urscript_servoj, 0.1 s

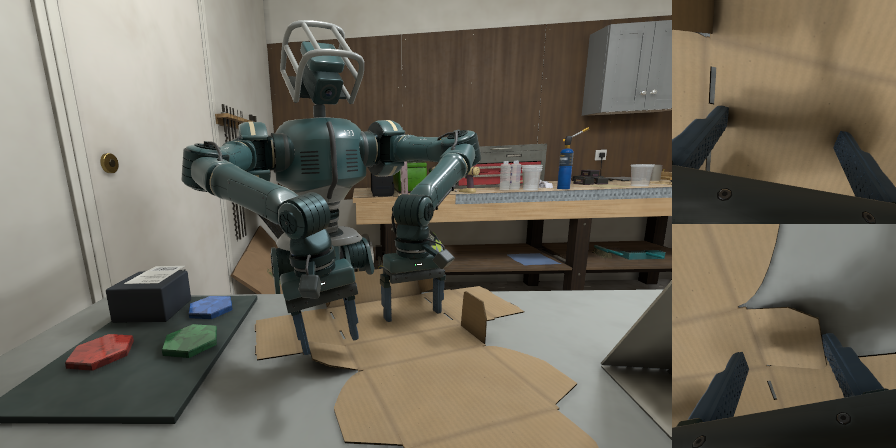R joints 85 23 -103 57 -79 71 -144, 593 -159 41, 0 14 -99, -9 -99 -14, 71. L joints 88 12 -112 72 -85 68 -125, 514 42 15, 0 0 -100, -8 -100 0, 100. Torso joints 424. Base. Camera 1067 -289 331, -93 29 -20, 31 95 -4
servoj([1.4838, 0.4016, -1.7910, 0.9874, -1.3711, 1.2404, -2.5053]) # right
rq_move(91) # right
servoj([1.5356, 0.2035, -1.9539, 1.2562, -1.4798, 1.1885, -2.1748]) # left
rq_move(23) # left
set_torso([0.424])
set_base([0.000, 0.000, 0.0000])

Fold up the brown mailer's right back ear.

servoj([1.5020, 0.4005, -1.7551, 0.9935, -1.3363, 1.2529, -2.5112]) # right
rq_move(103) # right
servoj([1.5082, 0.1925, -1.9622, 1.2287, -1.4829, 1.1717, -2.1880]) # left
set_torso([0.423])
set_base([0.000, 0.000, 0.0002])
